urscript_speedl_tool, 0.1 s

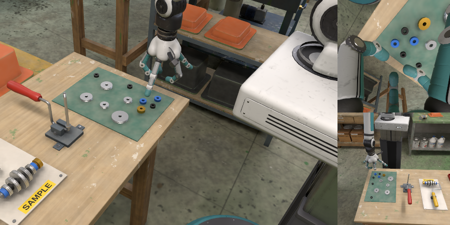R 49 613 885, 0 100 0, -78 0 63, 35, tips 0 -26 133, 111 -36 131, 15 21 132, -15 21 132, -110 -35 132. Base. Camera 709, 8 65 76, 99 -12 0

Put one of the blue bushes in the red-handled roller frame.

speedl(in_tool([0.002, -0.004, 0.092, 0.00, 0.00, 0.00]), a=5)
rq_move(197)
set_thumb([0.000, 0.000, 0.000])
set_index([0.000, 0.000, 0.000])
set_middle([0.000, 0.000, 0.000])
set_ring([0.000, 0.000, 0.000])
set_little([0.000, 0.000, 0.000])
set_base([0.000, 0.000, 0.00])
